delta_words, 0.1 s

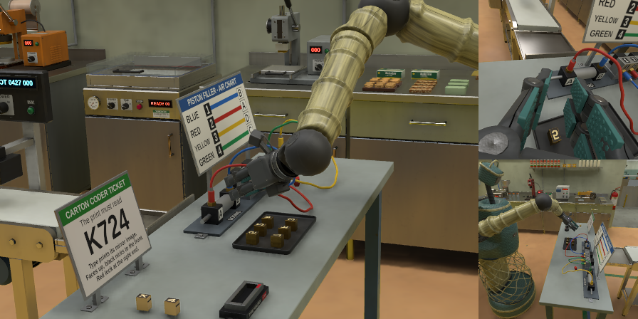R -12 477 1502, -55 47 69, 79 1 62, 28. Camera 617, -1 27 96, 100 3 0

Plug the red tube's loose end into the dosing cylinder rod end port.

done
